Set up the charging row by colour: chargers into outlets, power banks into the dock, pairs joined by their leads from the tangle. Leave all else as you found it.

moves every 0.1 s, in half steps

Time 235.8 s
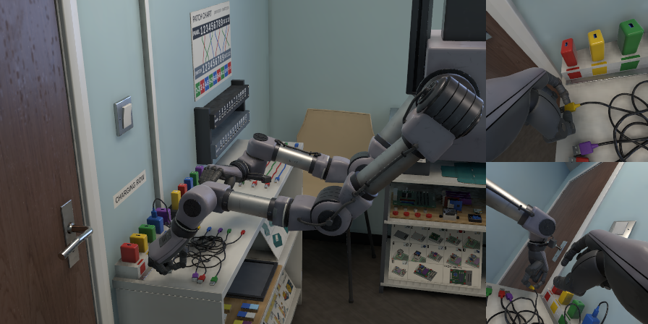C520 R472656615452559435459420457007t521528625i522566625m505534576r489532567l474533561e581647639 L448688577512597521598485515004t515467608i522442610m505455563r488458556l472461551e547640556

L518498522 B507514500
L518500522 B506513500
L517500520 B506512500
L516502518 B505511500
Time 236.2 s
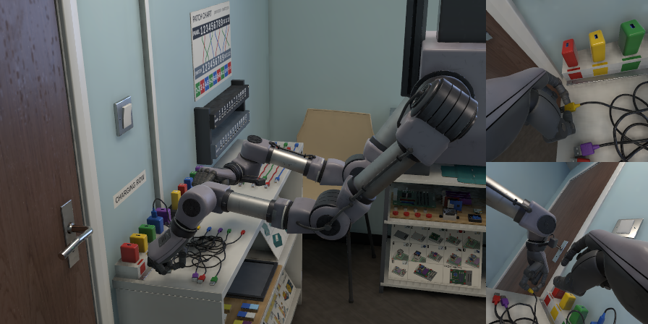C520 R467656609452559435459420457007t521528625i522566625m505534576r489532567l474533561e577647635 L448688577512597521598485515004t515467608i522442610m505455563r488458556l472461551e546641555

L515500516 B505510500
L513500513 B504509500
L510500512 B504508500
L509500511 B503506500
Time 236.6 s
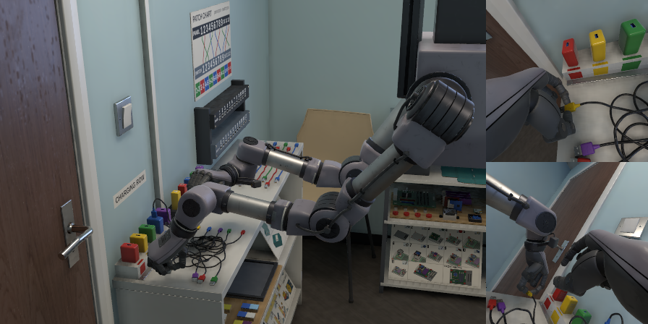C520 R464656606452559435459420457007t521528625i522566625m505534576r489532567l474533561e574647631 L448688577512597521598485515004t515467608i522442610m505455563r488458556l472461551e546642553

L505500508i499507496r500499499l500499499 B502505500
L504500507
B501502500
hold
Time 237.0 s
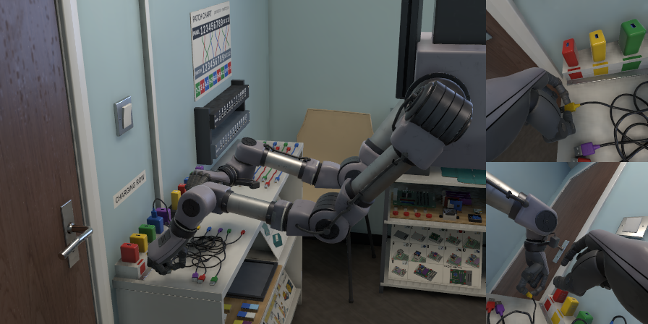C520 R464656605452559435459420457007t521528625i522566625m505534576r489532567l474533561e573647630 L448688577512597521598485515004t515467608i522442610m505455563r488457556l472460551e546642553

hold
L500500500
hold
hold
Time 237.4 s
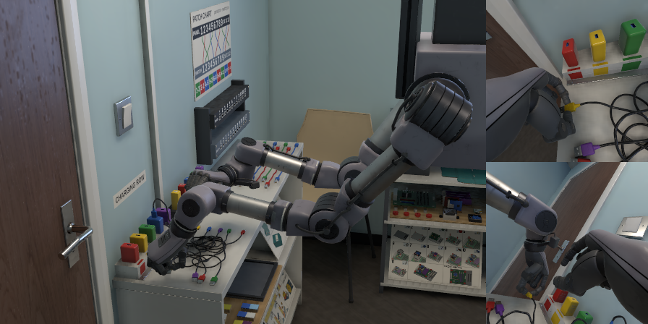C520 R463656605452559435459420457007t521528625i522566625m505534576r489532567l474533561e573647630 L448688577512597521598485515004t515467608i522442610m505455563r488457556l472460551e546642553

hold
R494506494 L502494503503500498500
R490514488 L505486508506498494500
R484518482 L505478511509498492500
R483520480 L508474516511498491500
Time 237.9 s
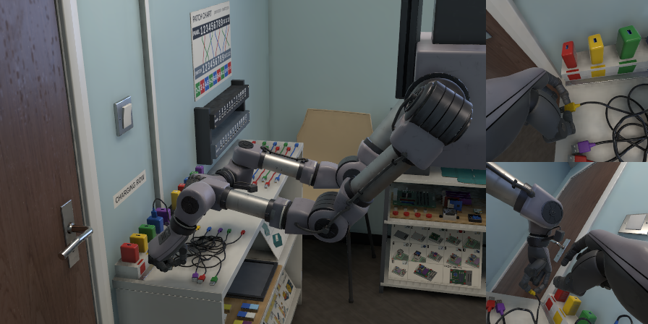C520 R462658603452559435459420457007t521528625i522566625m505534576r489532567l474533561e571646629 L449685578515596525597481515004t515467608i522442610m505455563r488457556l472460551e545642553

R483518480 L510468520513496487500
R488520481 L513462525516496485500
R489518483500500500500 L513458525516498485500
R490516485 L514462522515498486500
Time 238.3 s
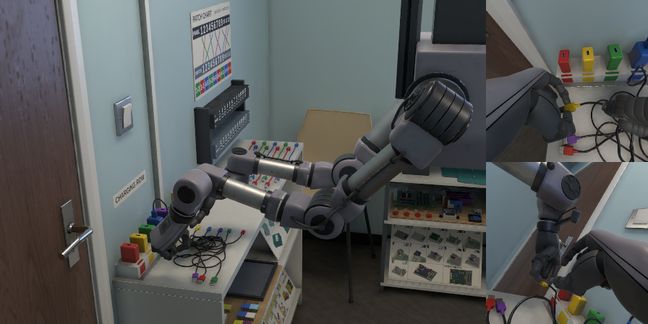C520 R459662599452559435459420457007t521528625i522566625m505534576r489532567l474533561e568644628 L452678583523591536594470515004t515467608i522442610m505455563r488457556l472460551e543640554

R494508490 L509478514510498489500
R498502497 L503494505
hold
hold
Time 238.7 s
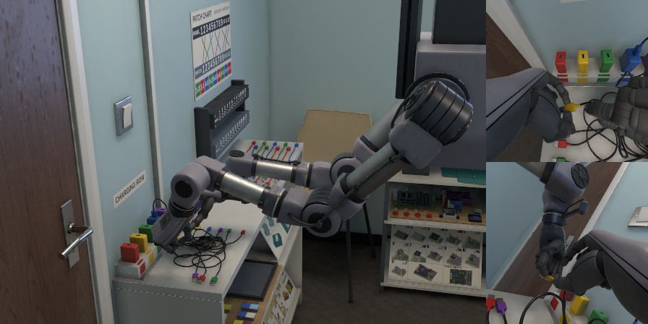C520 R458664597452559435459420457007t521528625i522566625m505534576r489532567l474533561e567643628 L453675585527588540593465514004t515467608i522442610m505455563r488457556l472460551e542639555

R499502498499500498500 L499500498501500502500
R489514483497504495500 L499498498503496505500
R481524470495510492500 L499498498505490508500
R485518476496508493500 L499500498503492508500
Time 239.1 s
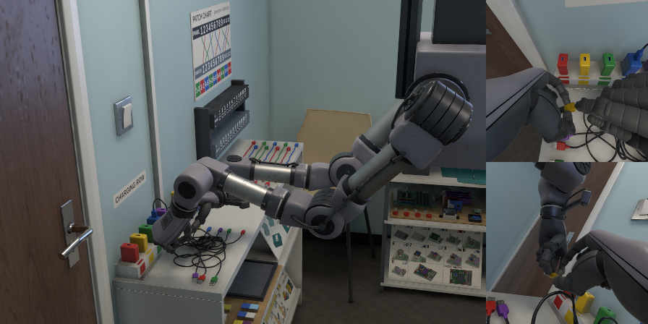C520 R455667593452559435454420461007t521528625i522566625m505534576r489532567l474533561e566642626 L453674585522588543593469517004t515467608i522442610m505455563r488457556l472460551e544640554

hold
L499500503501500502500
hold
L501500497
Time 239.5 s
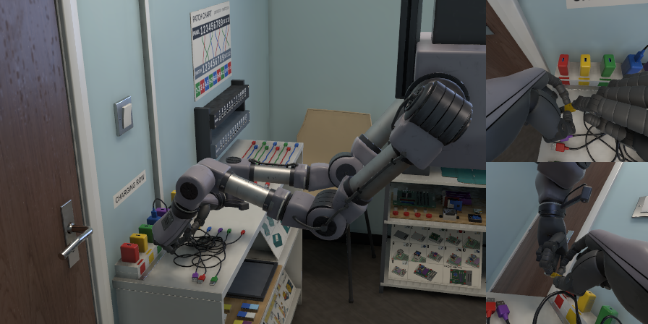C520 R455667593452560436453421461007t521528625i522566625m505534576r489532567l474533561e565642625 L452674585520588543594470517004t515467608i522442610m505455563r488457556l472460551e545641554

R498504497
R490512488
R483518480
R486516481
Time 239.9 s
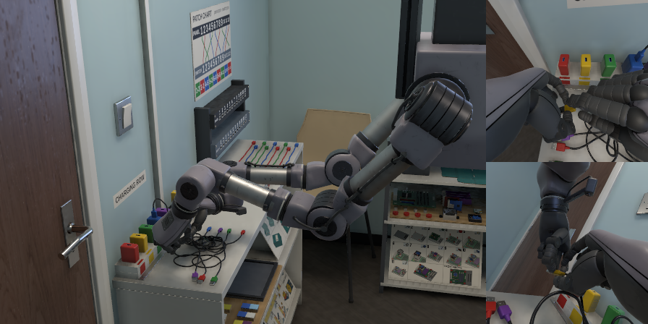C520 R453670590452560436453420461007t521528625i522566625m505534576r489532567l474533561e563639625 L452674585520588543594470517004t515467608i522442610m505455563r488457556l472460551e545641554

R490512488
R496508493
hold
R500500500
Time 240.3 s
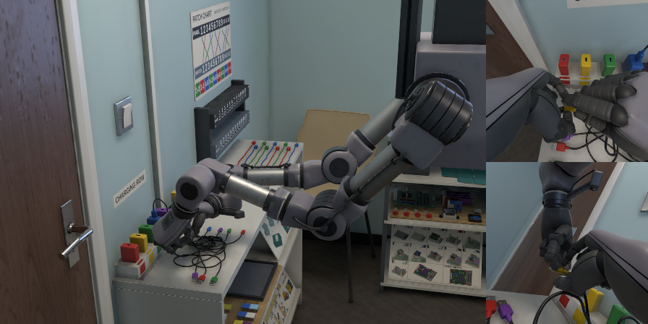C520 R452671589452560436453421461007t521528625i522566625m505534576r489532567l474533561e561637626 L453674585520588543594470517004t515467608i522442610m505455563r488457556l472460551e545641554

hold
Rt499509500i499491500
Rt500514499i498477491
Ri498477490
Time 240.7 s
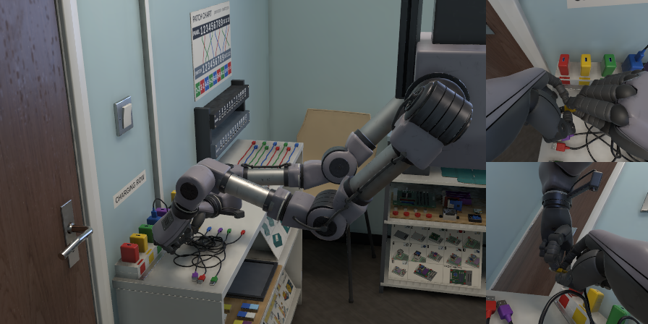C520 R452671589452560436453421461000t521535625i521554622m505534576r489532567l474533561e561637626 L453674585520588543594470517004t515467608i522442610m505455563r488457556l472460551e545641554

Rt501509499i499483491
Rt501516496i498479487
Rt502523492i498480487
Rt503530488i498480486
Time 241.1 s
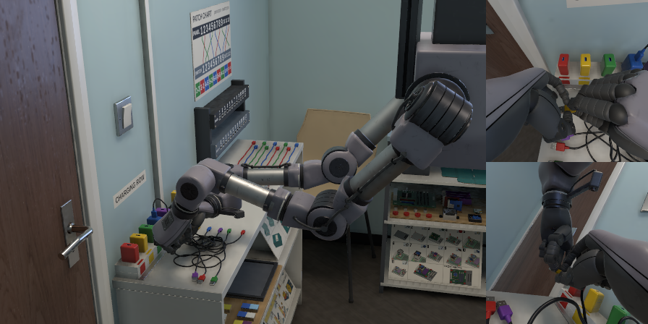C520 R452671589452560436453420461000t520534626i521550620m505534576r489532567l474533561e561637626 L453675585520588543594470517004t515467608i522442610m505455563r488457556l472460551e545641554

Rt504535483
Rt505538480
hold
hold
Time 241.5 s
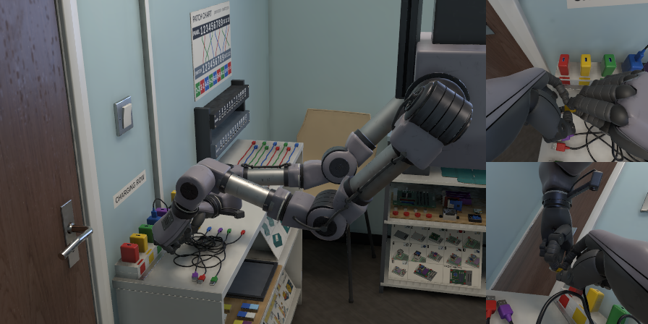C520 R452671589452560436453421461000t520538625i521553621m505534576r489532567l474533561e561637626 L452674585520588543594470517004t515467608i522442610m505455563r488457556l472460551e545641554

hold
Lt501495498i500506496
Lt501498500i500502499
Lt500501500i500499500
hold
Lt500501500i500499500
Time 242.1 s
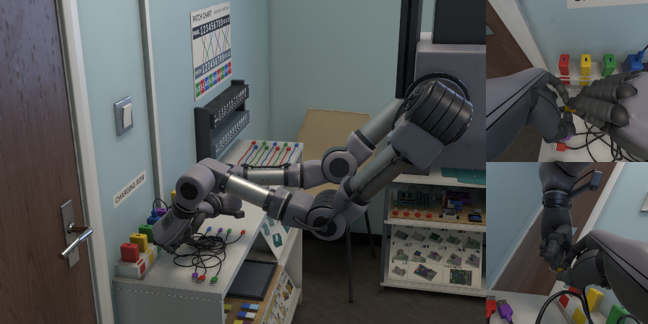C520 R452671589452560436453421461000t520538625i521553621m505534576r489532567l474533561e561637626 L452674585520588543594470517006t515469608i522441610m505455563r488457556l472460551e545641554

Lt500501500i500499500
Lt500503500i500497500
Lt500506500i501494500m500501503r500501502l500501502
Lt500504500m500501507r500502506l501502505
Lt500501500m500502507r500503507l501502506
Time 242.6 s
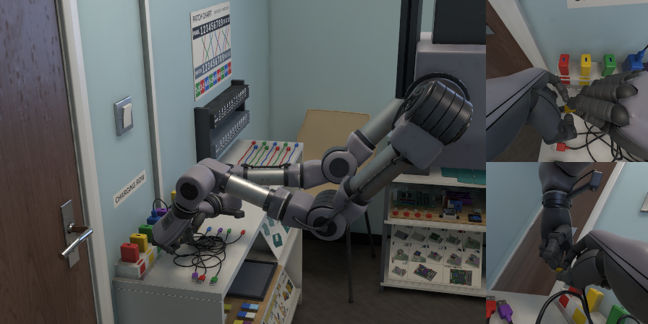C520 R452671589452560436453421461000t520538625i521553621m505534576r489532567l474533561e561637626 L452674585520588543594470517013t515473608i523435610m505456566r488458558l473461553e545641554

Lm500501507r500502506l500501505
Lm500500505r500500505l500500504
Lr500500503
L501498497l500500502
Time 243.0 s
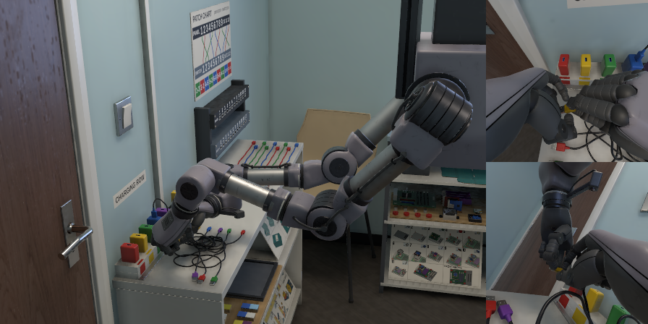C520 R452671589452560436453421461000t520538625i521553621m505534576r489532567l474533561e561637626 L452674585520588543594470517013t515473608i523434610m505457573r489460565l473462559e545641554

L502498492
L502496480
L502492473
L501482460
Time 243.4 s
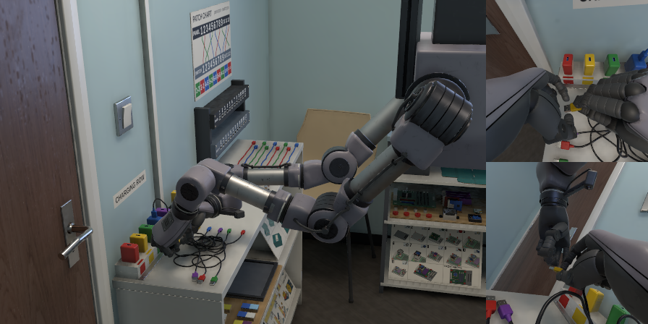C520 R452671589452560436453421461000t520538625i521554621m505534576r489532567l474533561e561637626 L453673582520588543594470517013t515473608i523434610m505457574r489460566l473462560e545642552

L499474453
L499480465
hold
hold
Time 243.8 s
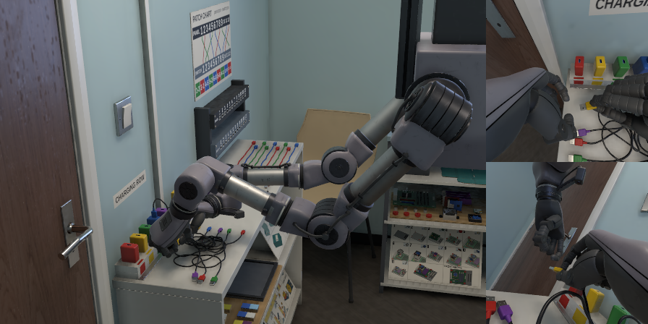C520 R452671589452560436453421461000t520538625i521554621m505534576r489532567l474533561e561637626 L453670575520588543594470517013t515473608i523434610m505457574r489460566l473462560e544643548

hold
hold
hold
hold
hold
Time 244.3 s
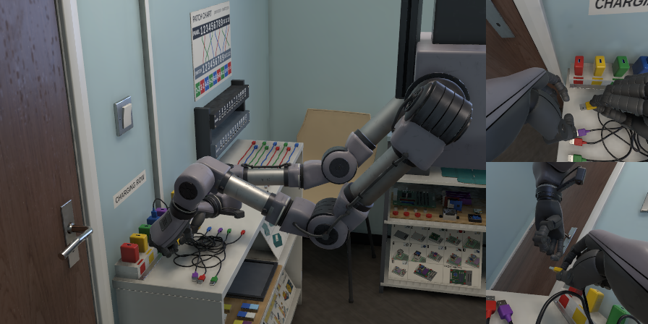C520 R452671589452560436453421461000t520538625i521554621m505534576r489532567l474533561e561637626 L453670575520588543594470517013t515473608i523434610m505457574r489460566l473462560e544643548

hold
hold
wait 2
R499502503504500500500 L493486478
R498502504507500500500 L487468456502498499500
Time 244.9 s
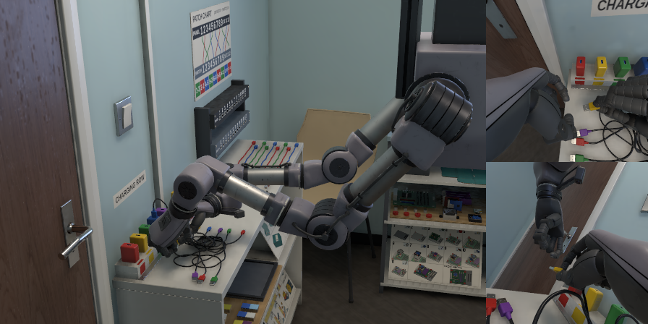C520 R452671590452561437453421459000t520538625i521554621m505534576r489532567l474533561e561637626 L452668572520588543594470518013t515473608i523434610m505457574r489460566l473462560e543643547

R496502505509498499500 L486450447505500497500
R495502508509498499500 L493440462509502492500
R496504512512498500500 L505446508518506487500
R496504512512500500500 L516458556523508481500
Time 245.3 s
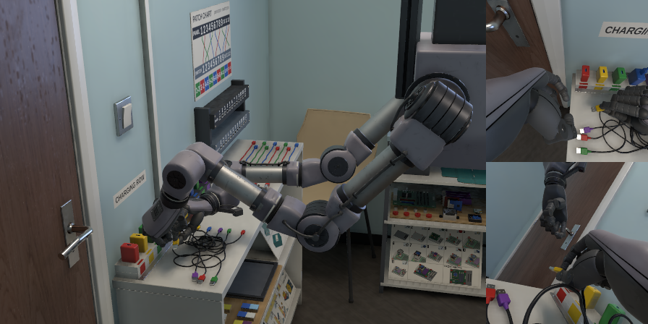C520 R451672591453565441454425453000t520538625i521554621m505534576r489532567l474533561e560637626 L452657569527582551592462512013t515473608i523434610m505457574r489460566l473462560e537641540

R495504515514500500500 L524470584525508480500
R495504515514498500500 L527474592523510481500
R495504515514498500500 L530478590521510480500
R497506514514498500500 L531476587519510481500
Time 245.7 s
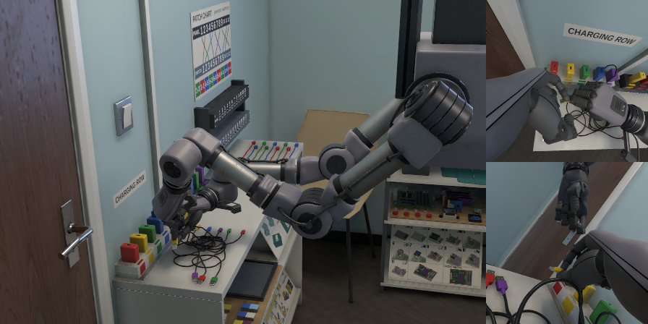C520 R450673595453571447454430446000t520538625i521554621m505534576r489532567l474533561e559636626 L458651589542568560585448499013t515473608i523434610m505457574r489460566l473462560e535637547

R496504512514498500500 L536474591519510481500
R496502509513498499500 L536474588517510482500
R496502509512500500500 L536474584517510482500
R496502509509500499500 L537472578515510483500
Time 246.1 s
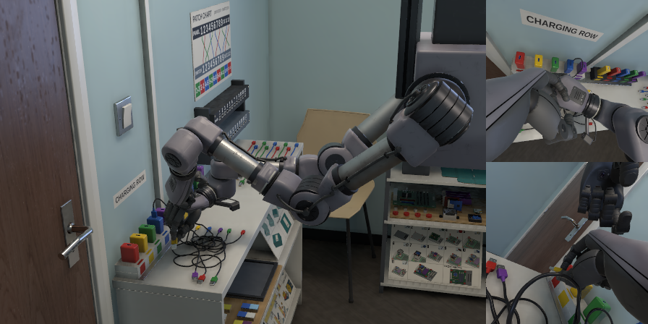C520 R449674597454576454455435439000t520538625i521554621m505534576r489532567l474533561e558635626 L467645607555554564577438486013t515473608i523434610m505457574r489460566l473462560e535633556

R498504508507500500500 L535474568512510485500
R497502507507500500500 L529476553509508487500
R499502503 L515486528505504492500
hold
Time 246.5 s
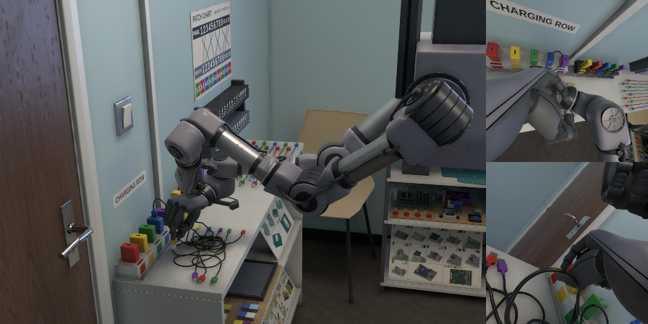C520 R449675598454577456455437436000t520538625i521554621m505534576r489532567l474533561e557634626 L472640616561546564572434479013t515473608i523434610m505457574r489460566l473462560e536629562

R500500500
hold
L500500500 B500501500
B500509498
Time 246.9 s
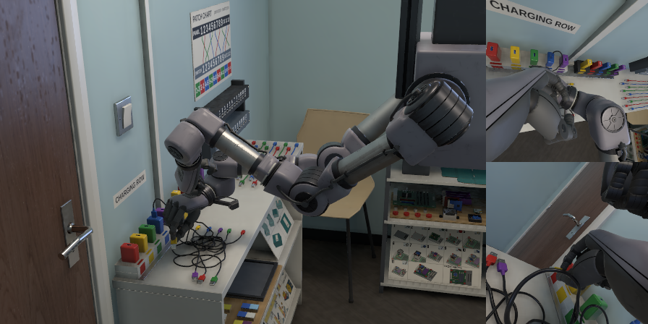C520 R449674598454577456455437436000t520538625i521554621m505534576r489532567l474533561e557634626 L472640616561546564572434479013t515473608i523434610m505457574r489460566l473462560e536629562

B501523495
B503539492
B504550490
B504556488
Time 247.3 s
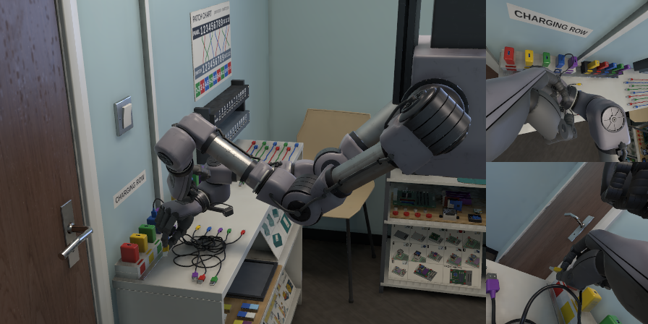C520 R444674586453577457453437438000t520538625i521554621m505534576r489532567l474533561e554634614 L467640603563546563571434477013t515473608i523434610m505457574r489460566l473462560e531630550

B503554488
B503546490
B502531493
B501515497
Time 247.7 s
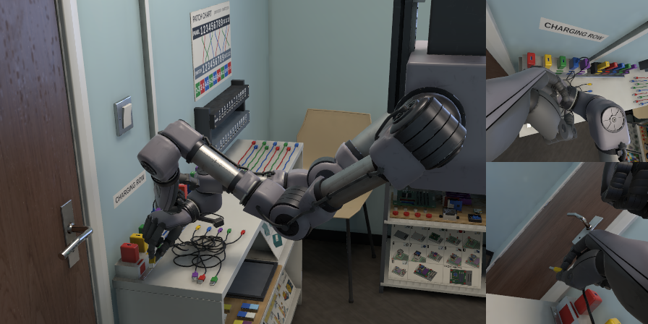C520 R438674573452577459452437439000t520538625i521554621m505534576r489532567l474533561e548634597 L462640590564546561571434476013t515473608i523434610m505457574r489460566l473462560e524630534

hold
hold
hold
hold
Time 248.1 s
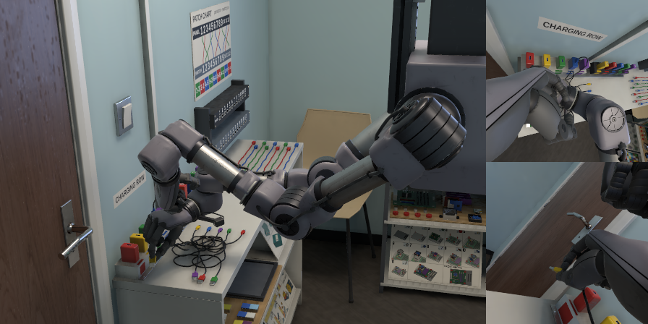C520 R438675575452577459452437439000t520538625i521554621m505534576r489532567l474533561e548634596 L462640591564546561571434475013t515473608i523434610m505457574r489460566l473462560e523630533

hold
hold
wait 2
R500500500
R501500502
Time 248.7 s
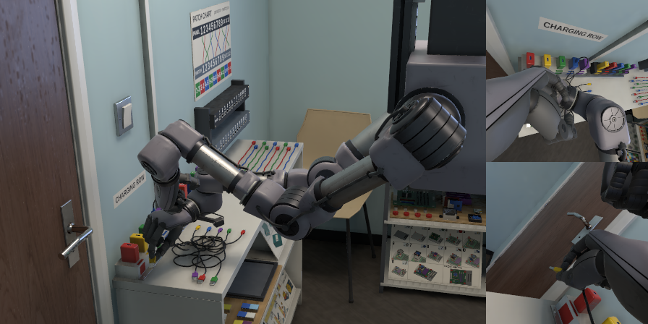C520 R438675574452577459452437439000t520538625i521554621m505534576r489532567l474533561e548634596 L462640591564546561571434475013t515473608i523434610m505457574r489460566l473462560e523630533

R503500505 B500502499
R503500508 B500505499
R503500508 B500507499
R503500508 B501508499
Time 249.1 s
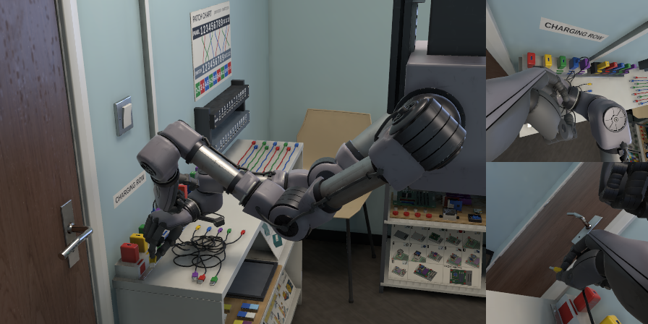C520 R438675574452577459452437439000t520538625i521554621m505534576r489532567l474533561e548635595 L462640590564546561571434475013t515473608i523434610m505457574r489460566l473462560e523630532

R506500513500498500500 B501509498
R508500516 B501511498
R508498516 B500512498
R507500515 B500513497
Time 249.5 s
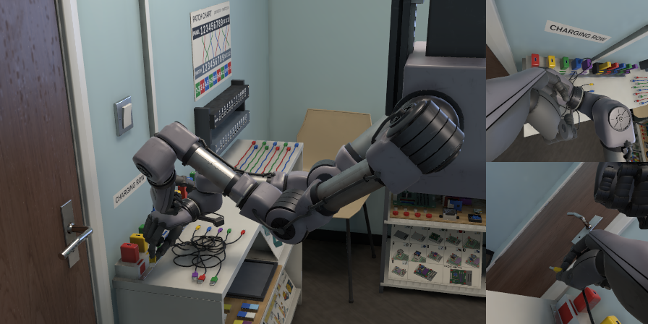C520 R438675574452577459452437439000t520538625i521554621m505534576r489532567l474533561e548636593 L460640586565546561571434475013t515473608i523434610m505457574r489460566l473462560e521630528

R508500516500498500500 B501514497
R509502522 B501515497
R509500522 B501516497
R510500520 B501517497
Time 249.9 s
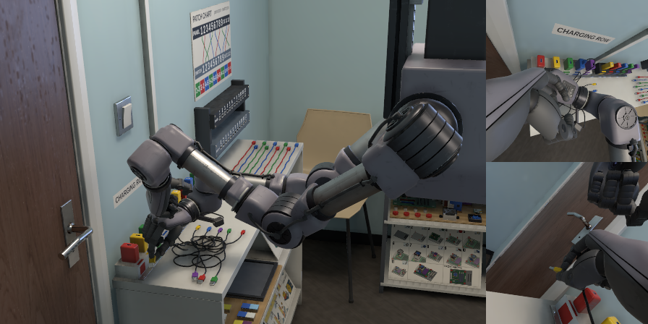C520 R438674574452577459452437439000t520538625i521554621m505534576r489532567l474533561e547637590 L458640582565546560570434474013t515473608i523434610m505457574r489460566l473462560e519630523

R511500521500498500500 B501517497
R510500524 B501517497
R509500522500498500500 B501516496
R509500522 B501517496
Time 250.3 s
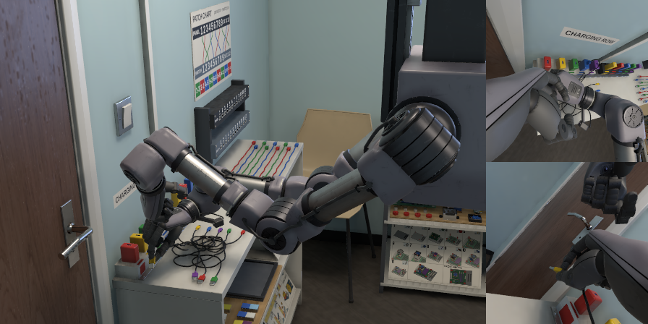C520 R438675574452577459452437439000t520538625i521554621m505534576r489532567l474533561e547638587 L456640577566546560570434474013t515473608i523434610m505457574r489460566l473462560e516630517

R509500522500498500500 B500517497
R508500521 B500516497
R510500520 B501515497
R509500522500498500500 B501514497
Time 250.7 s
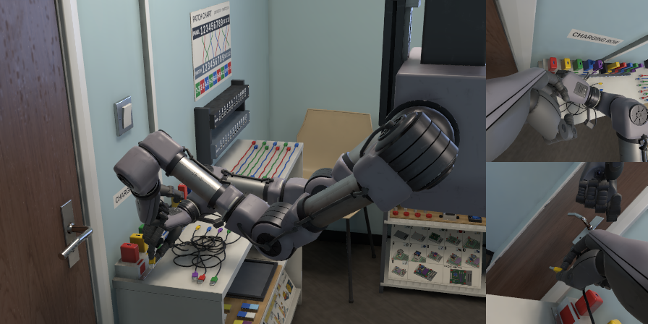C520 R438675573452577459452437439000t520538625i521554621m505534576r489532567l474533561e546638584 L454640571567546559570434473013t515473608i523434610m505457574r489460566l473462560e513630512

R507500519 B501514497
R507498515 B501512498
R507500515 B501511498
R507500515 B500510498
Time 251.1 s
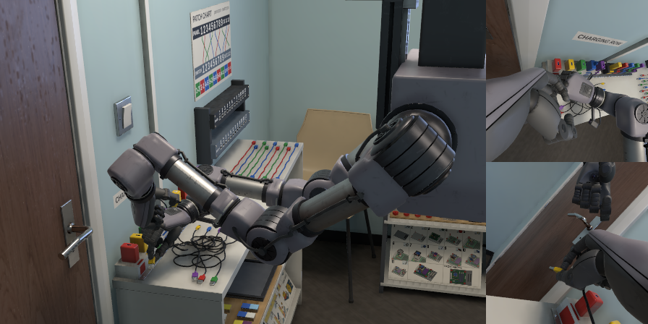C520 R438674573452577459452437439000t520538625i521554621m505534576r489532567l474533561e545639582 L452640568567546558570434472013t515473608i523434610m505457574r489460566l473462560e511630507

R506500513 B500509498
R505500508500498500500 B500507499
R503500508 B500506499
hold
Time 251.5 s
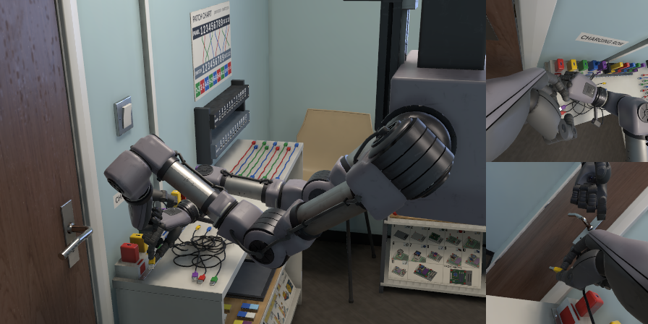C520 R438674573452577459452437439000t520538625i521554621m505534576r489532567l474533561e544639581 L451640565567546558569434472013t515473608i523434610m505457574r489460566l473462560e510630505

R502500503 B500502499
hold
hold
R499500498
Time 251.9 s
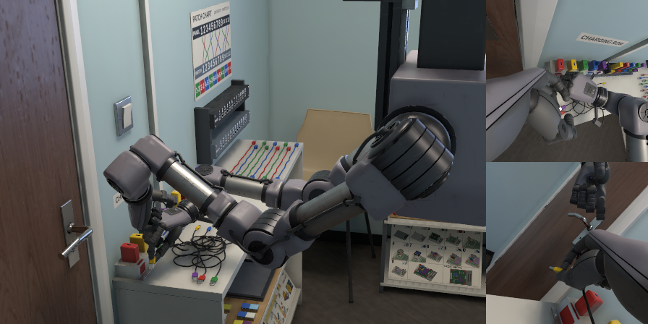C520 R438674573452577459452437439000t520538625i521554621m505534576r489532567l474533561e544639581 L451640565567546558569434472013t515473608i523434610m505457574r489460566l473462560e510630504

hold
hold
R503498501509500499500
R505494504521498499500
R507490507531498497500
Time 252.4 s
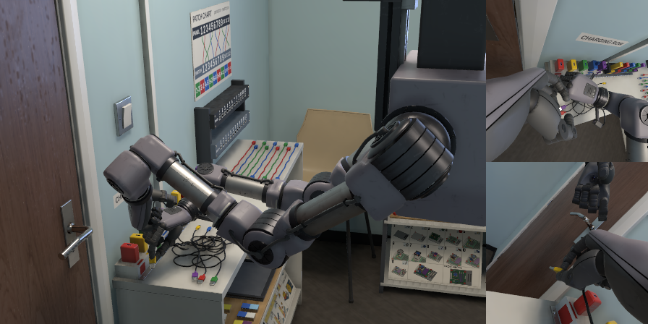C520 R439674574452580464452442434000t520538625i521554621m505534576r489532567l474533561e545640579 L451640565567546558569434472013t515473608i523434610m505457574r489460566l473462560e510630504

R509486514535502495500
R507482522538506493500
R502480529538510493500
R496476538539512494500
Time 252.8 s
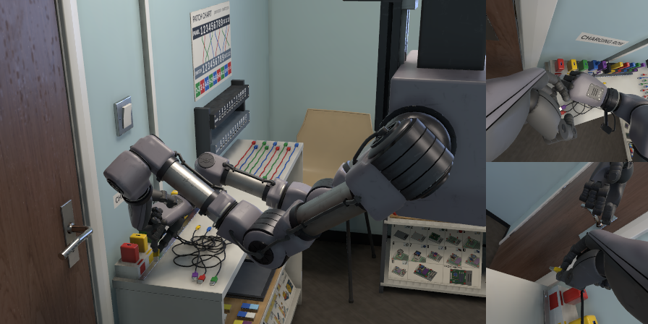C520 R440671579455588488448463423000t520538625i521554621m505534576r489532567l474533561e545641573 L451640565567546558569434472013t515473608i523434610m505457574r489460566l473462560e510630504

R489476542539514494500 L500504500
R478478544536514494500 L508528502
R469478545536514494500 L515554502498498501500
R462476545539512494500 L513580506498500501500
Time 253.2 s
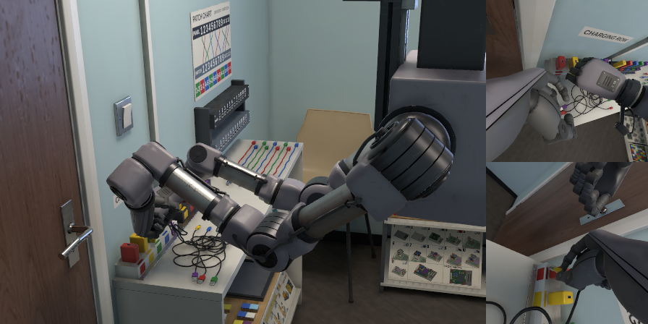C520 R436666590459590516439486422000t520538625i521554621m505534576r489532567l474533561e540637569 L453646565567546558570434473013t515473608i523434610m505457574r489460566l473462560e512632504

R456476542539508494500 L503594508
R452476537539506494500 L493600507
R456478532536504497500 L490600504502500499500
R470498524527502497500 L493586500
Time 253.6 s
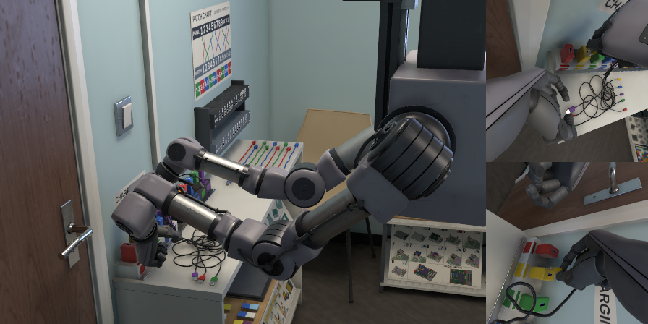C520 R428662598463584539435507424000t520538625i521554621m505534576r489532567l474533561e531627568 L453664567568546557569434472013t515473608i523434610m505457574r489460566l473462560e514635502

R482514513518500498500 L495570496
R493516504509500499500 L496538498
hold
hold
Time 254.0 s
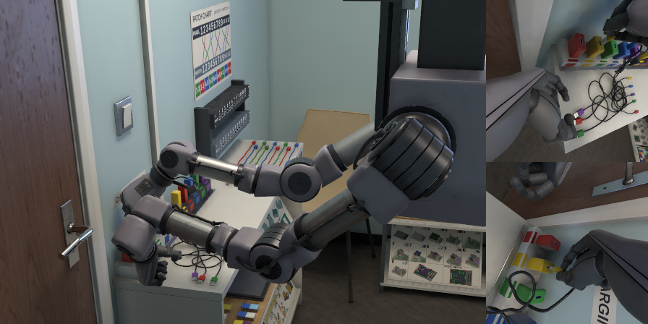C520 R425663601464580549435516426000t520538625i521554621m505534576r489532567l474533561e530624568 L452676566568546558569434471013t515473608i523434610m505457574r489460566l473462560e513635500

hold
R500500500
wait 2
L501498502
hold
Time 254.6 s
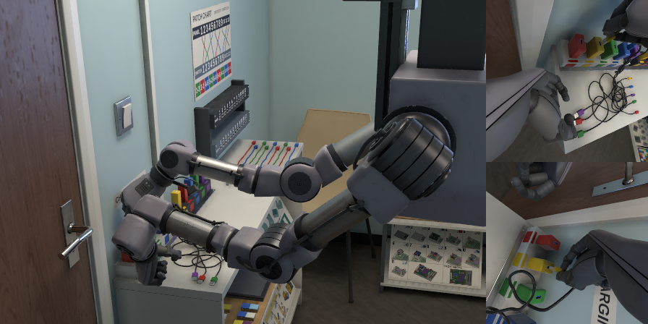C520 R425663601464580549435516426000t520538625i521554621m505534576r489532567l474533561e530624568 L452676566567546558569434472013t515473608i523434610m505457574r489460566l473462560e513635500

hold
hold
R500502500500490500500
R500506500500482500500
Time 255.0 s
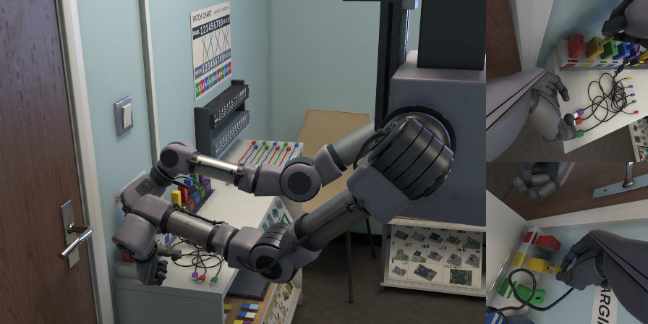C520 R425664601462580547438516423000t520538625i521554621m505534576r489532567l474533561e530624569 L452676566567546558569434472013t515473608i523434610m505457574r489460566l473462560e513635500

R498506501500478500500
R500506500500480500500
R500504500500486500500
hold
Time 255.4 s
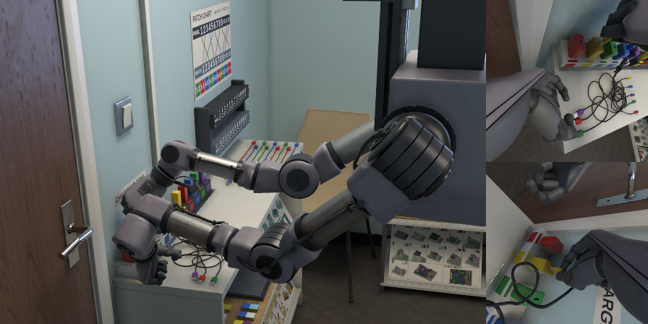C520 R424665601457580542448516416000t520538625i521554621m505534576r489532567l474533561e529624572 L452676566567546558569434472013t515473608i523434610m505457574r489460566l473462560e513635500

hold
R500500500503500501500
R500502500504498502500
R500504500
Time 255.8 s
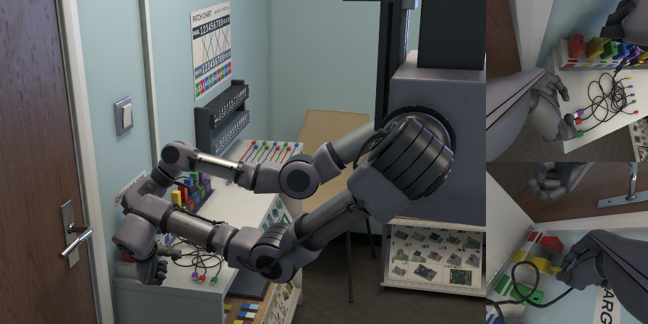C520 R424665600455579543449517416000t520538625i521554621m505534576r489532567l474533561e529624571 L452676566567546558569434472013t515473608i523434610m505457574r489460566l473462560e513635500

R500506500
R500506500
R500506500
R501508502497500499500
